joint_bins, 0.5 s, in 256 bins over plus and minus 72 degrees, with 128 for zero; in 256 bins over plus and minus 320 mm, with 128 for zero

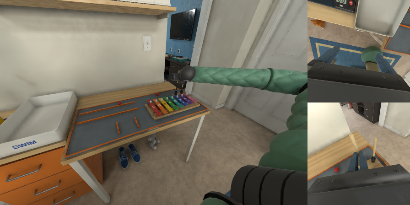R joints 124 78 -123 124 -143 67 -100, 758 -517 927, 80 -33 -50, -38 -93 0, 7. L joints 154 72 -131 113 114 -103 37, 590 484 1071, 0 0 -100, 0 -100 0, 110. Torso joints 447. Base. Head -24 34. Camera 139 -36 1225, 76 -33 -56, -40 -92 0

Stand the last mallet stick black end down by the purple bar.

127 128 128 128 127 128 129 0 128 128 128 128 128 128 128 255 128 128 128 128 128 128
